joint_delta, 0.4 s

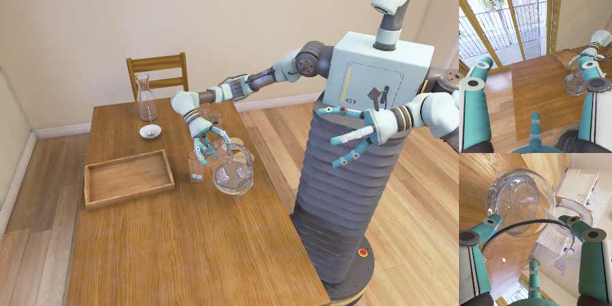R joints -8 54 26 91 -113 120 82, 349 -429 235, 20 78 -59, 51 43 75, 110, tips 0 -68 146, 48 21 148, -61 30 148. L joints 73 36 -52 141 -147 78 -43, 433 -22 519, 50 -79 -35, -70 -61 39, 142, tips 0 82 147, 71 -41 147, -71 -41 147. Torso joints 465. Camera 1119 88 1012, -66 -39 -64, -52 86 0

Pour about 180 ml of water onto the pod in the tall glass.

R415459611477533508506485t500528500i467488491m533486501 L499501501500501499499500
